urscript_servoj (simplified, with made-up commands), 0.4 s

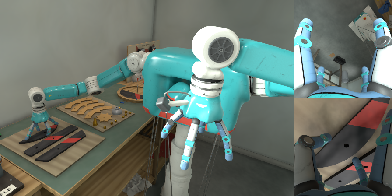R joints 2 54 17 68 -130 92 64, 306 -693 880, 0 0 -100, 2 100 0, 61, tips 0 -37 123, 90 0 114, 0 37 123, -89 0 115. L joints 100 42 -68 81 -76 102 -27, 484 124 1242, 0 0 -100, 0 -100 0, 126, tips 0 73 123, 73 0 123, 0 -73 123, -73 0 123. Torso joints 560. Base. Camera 857 177 1504, -83 -40 -40, -46 89 7
right: servoj([0.0414, 0.9464, 0.3002, 1.1816, -2.2751, 1.6000, 1.1167])
right: rq_move(131)
right: set_thumb([0.000, -0.037, 0.123])
right: set_index([0.090, 0.000, 0.114])
right: set_middle([0.000, 0.037, 0.123])
right: set_ring([-0.089, 0.000, 0.115])
left: servoj([1.7454, 0.7359, -1.1882, 1.4210, -1.3188, 1.7772, -0.4791])
left: rq_move(0)
left: set_thumb([0.000, 0.073, 0.123])
left: set_index([0.073, 0.000, 0.123])
left: set_middle([0.000, -0.073, 0.123])
left: set_ring([-0.073, 0.000, 0.123])
set_torso([0.560])
set_base([0.000, 0.000, 0.0000])

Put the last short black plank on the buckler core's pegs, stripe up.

right: servoj([0.0508, 0.9180, 0.3102, 1.1572, -2.3091, 1.5849, 1.0953])
right: set_index([0.094, 0.000, 0.110])
right: set_ring([-0.093, 0.000, 0.111])
left: servoj([1.7449, 0.7345, -1.1890, 1.4201, -1.3196, 1.7765, -0.4790])
